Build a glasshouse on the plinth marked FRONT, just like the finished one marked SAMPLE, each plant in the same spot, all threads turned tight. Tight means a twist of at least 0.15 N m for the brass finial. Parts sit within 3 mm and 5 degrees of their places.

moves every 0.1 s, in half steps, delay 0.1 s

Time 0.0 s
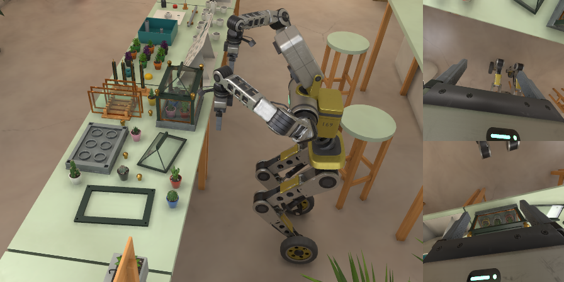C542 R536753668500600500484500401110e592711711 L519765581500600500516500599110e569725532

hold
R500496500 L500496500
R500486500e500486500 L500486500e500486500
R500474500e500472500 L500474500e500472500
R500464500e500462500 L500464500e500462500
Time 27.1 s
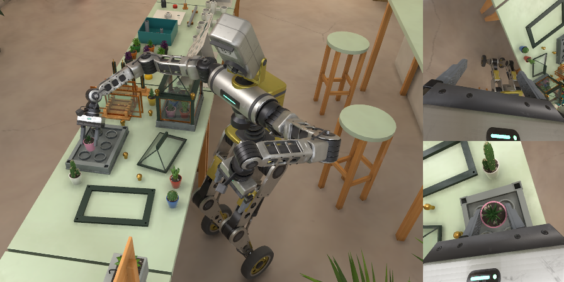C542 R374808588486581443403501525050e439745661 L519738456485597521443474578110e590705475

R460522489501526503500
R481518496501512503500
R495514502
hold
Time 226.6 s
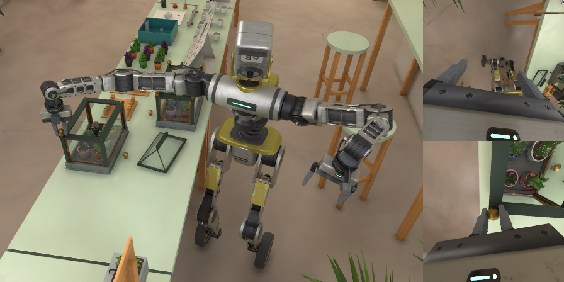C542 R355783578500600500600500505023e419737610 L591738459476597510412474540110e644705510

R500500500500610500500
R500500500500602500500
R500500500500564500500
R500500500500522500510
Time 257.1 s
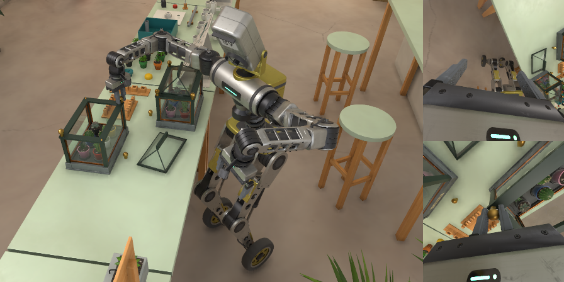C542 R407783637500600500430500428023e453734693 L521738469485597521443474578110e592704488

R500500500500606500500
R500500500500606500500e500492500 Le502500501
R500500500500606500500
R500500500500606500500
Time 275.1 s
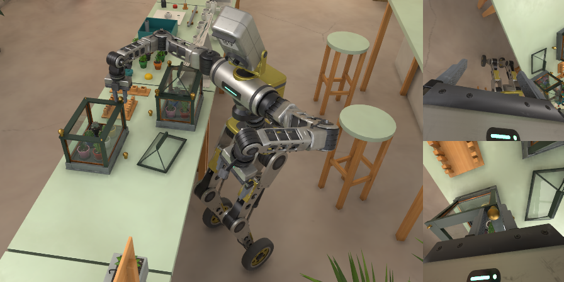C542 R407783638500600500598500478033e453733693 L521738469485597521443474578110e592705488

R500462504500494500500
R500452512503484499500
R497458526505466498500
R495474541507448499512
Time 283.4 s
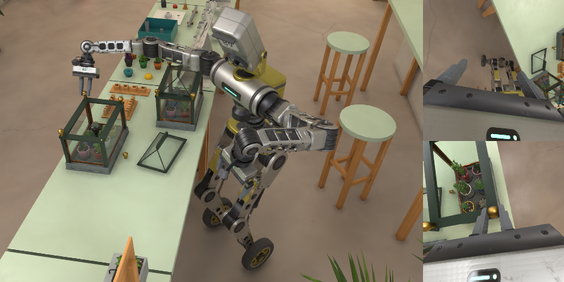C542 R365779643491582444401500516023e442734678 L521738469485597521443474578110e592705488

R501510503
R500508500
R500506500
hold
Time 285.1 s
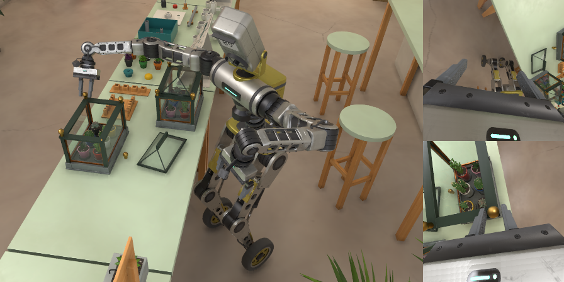C542 R365781643490582444401499516033e443735679 L521738469485597521443474578110e592705488

R500506500515500497500
R500506500524500495500
R499506502531500494500
R501504503532500495500
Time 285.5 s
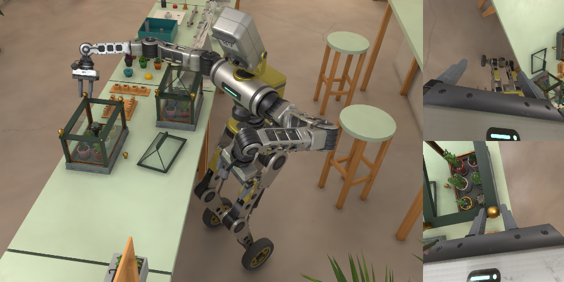C542 R365782643493589455401500516033e441734676 L521738469485597521443474578110e592705488

R501502503535500495500
R501502503535500495500
R501502503535500495500
R500502504533500494500
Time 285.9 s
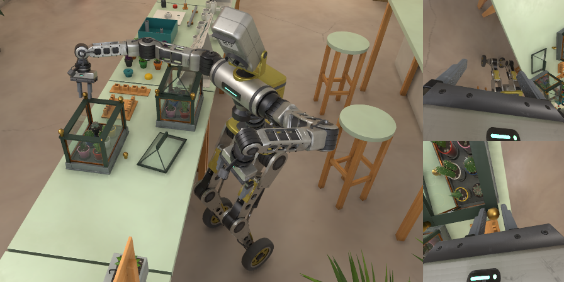C542 R365783644496598480401500516033e439731670 L521738469485597521443474578110e592705488

R501500503530500496500
R501500503522500498500
R501498503513500498500
hold
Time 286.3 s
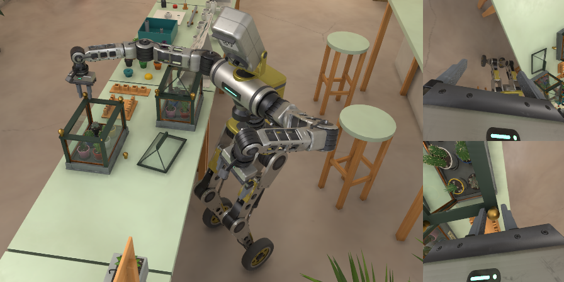C542 R366783645499600499401499516033e436729662 L521738469485597521443474578110e592705488

hold
R500502500500500500482
hold
hold
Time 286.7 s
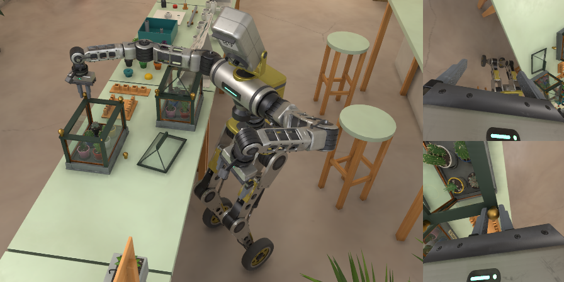C542 R366783644500600500401500516023e436729661 L521738470485597521443474578110e592705488

hold
R500500500500500500491
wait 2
R500502500500544500500
R500502500500586500500
R500502500500602500500
R498502499500602500500
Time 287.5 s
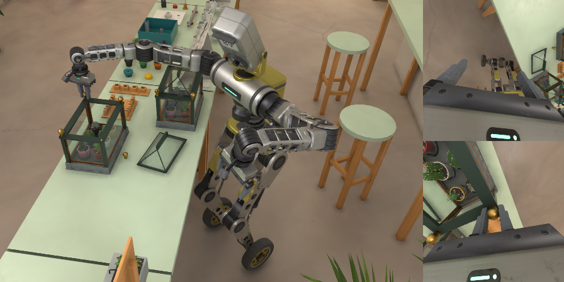C542 R366783644500600500411500546023e436729660 L521738469485597521443474578110e592705488

R498502499500602500500
R500502500500604500500
R500502500499604502500
R499500502500602500500
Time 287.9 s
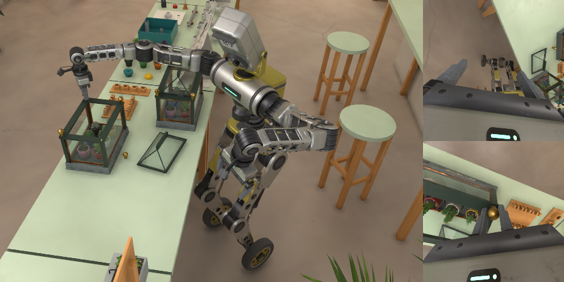C542 R366783644500600500469500595023e436729660 L521738469485597521443474578110e592705488

R499500502500602500500
R500500500500604500500
R500500500500604500500
R499500502500602500500
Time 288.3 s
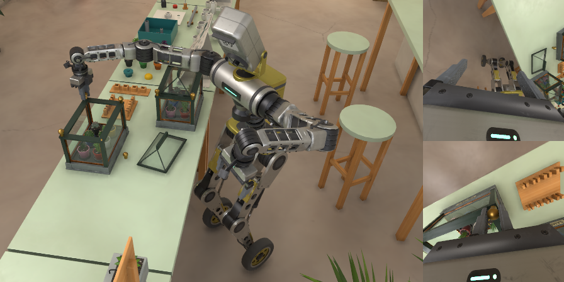C542 R366783644500600500545500589023e436729660 L521738469485597521443474578110e592705488

R499500502500602500500
R499500502500604500500e503492502
R499500502500604500500
R501500503500604500500
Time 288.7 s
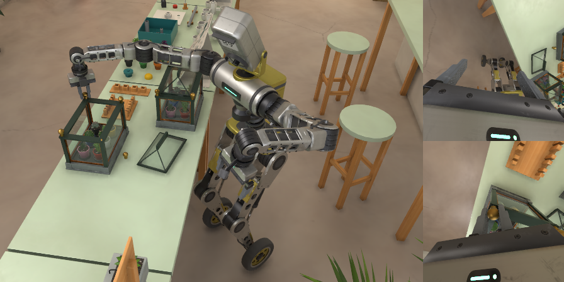C542 R365783644500600500595500532023e436729660 L521738469485597521443474578110e592704488

R501500503502602501500
R501500503502602501500
R502500501500604500500
R500500500499596502500
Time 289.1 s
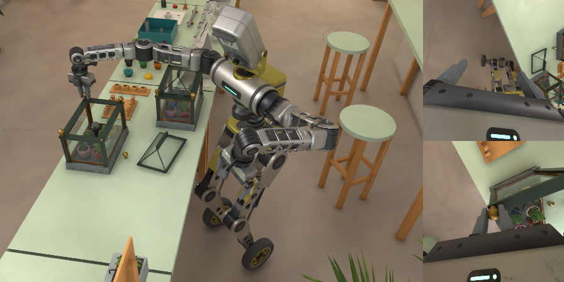C542 R365783644500600500590500456023e436729660 L521738469485597521443474578110e593704488

R500500500500560500500
R500500500500522500510
hold
hold
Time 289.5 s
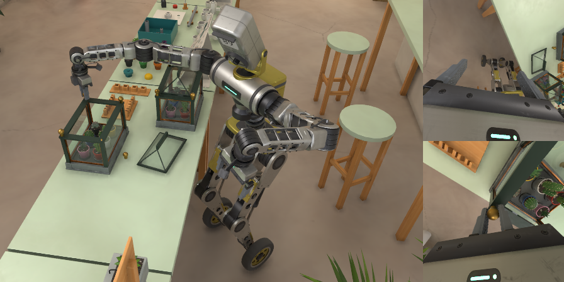C542 R365783644500600500560500420028e436729660 L521738469485597521443474578110e593704488

R500500500
hold
hold
R500500500500454500500
R500500500500410500500
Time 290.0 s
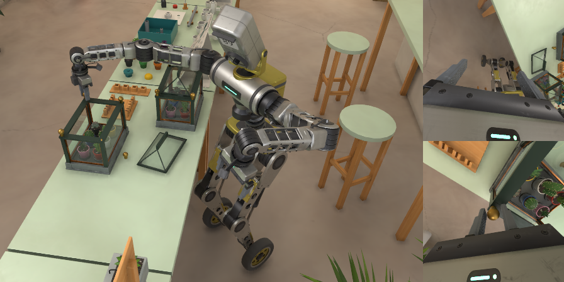C542 R365783644500600500564500423033e436729660 L521738469485597521443474578110e593704488

R500500500500396500500
R500500500500396500500
R499500502502394501500
R500500500502394501500
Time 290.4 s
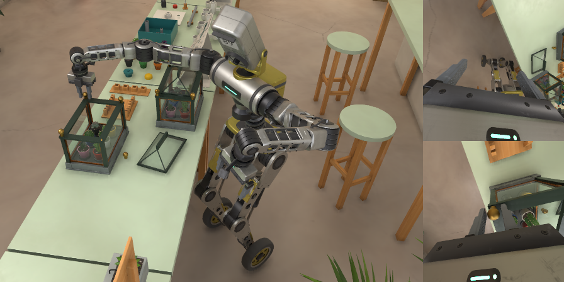C542 R366783644500600500600500491033e436729660 L521738469485597521443474578110e593704488

R500500500500394500500
R500500500500394500500
R500500500500396500500
R500500500500396500500
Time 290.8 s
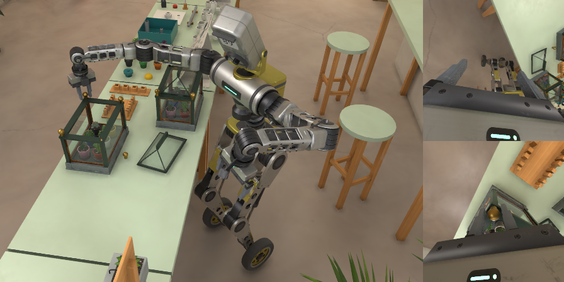C542 R365783644500600500576500565033e436729661 L521738469485597521443474578110e593704488

R500500500500394500500
R500500500500394500500
R500500500502394501500
R500500500502394501500
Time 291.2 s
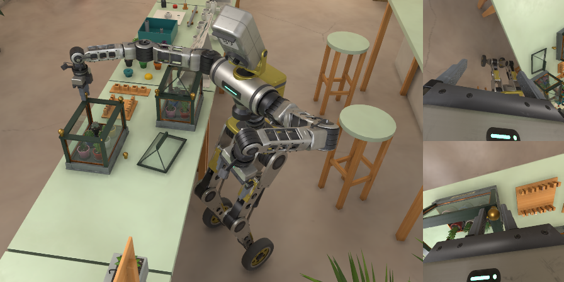C542 R366783644500600500506500600033e436729661 L521738469485597521443474578110e593704488

R500500500501396498500
R500500500501396498500
R500500500500394500500
R500500500500394500500
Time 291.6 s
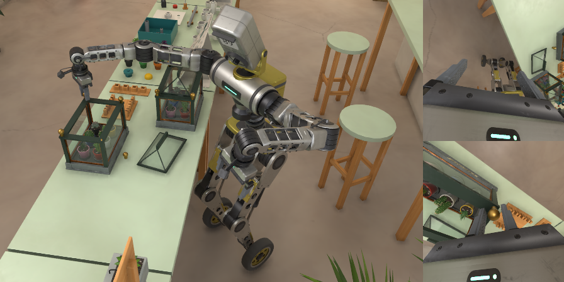C542 R366783644500600501433499574033e436730660 L521738469485597521443474578110e593704488

R500500500500394500500
R500500500500394500500
R500500500500396500500
R500500500501396498500
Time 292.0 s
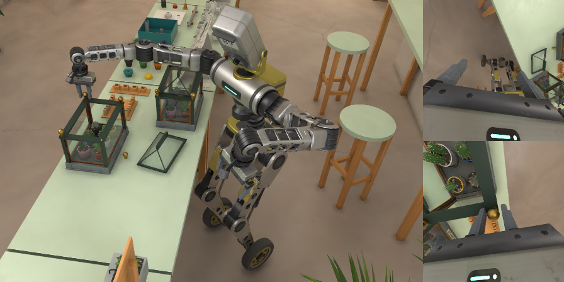C542 R366783644499600500400499504033e436730661 L521738469485597521443474578110e593704488

R500500500501394498500
R500500500500394500500
R500500500500394500500
R500500500500394500500
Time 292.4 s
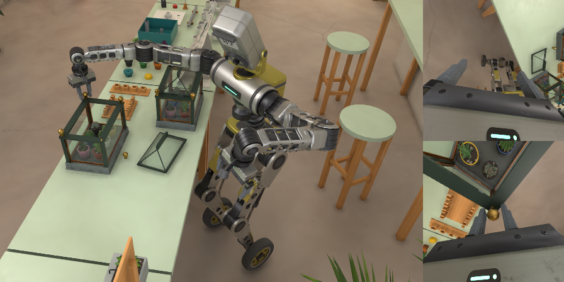C542 R366783644500600500428500431033e436730661 L521738469485597521443474578110e593704488

R500500500500396500500
R500500500500402500500
R500500500500438500500
hold
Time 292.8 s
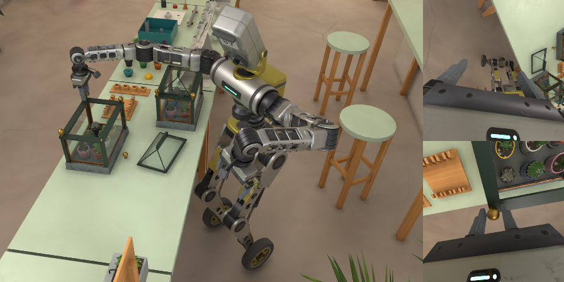C542 R365783644500600500493500400033e436730661 L521738470485597521443474578110e593704488

hold
R500500500500500500482
hold
hold
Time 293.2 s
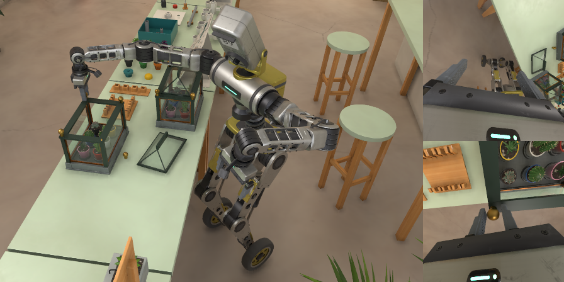C542 R365783644499600500497500400024e436730661 L521738469485597521443474578110e593704488

hold
hold
R500500500500500500491
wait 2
R500500500500544500500
R500500500500590500500e499492497
R500500500500604500500
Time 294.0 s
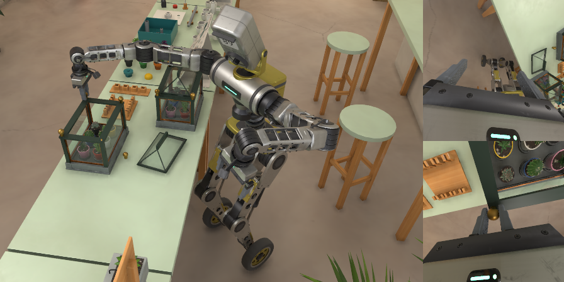C542 R365783644500600500474500404023e436730661 L521738469485597521443474578110e593704488

R500500500500604500500
R500500500500606500500
R500500500500606500500
R500500500500606500500
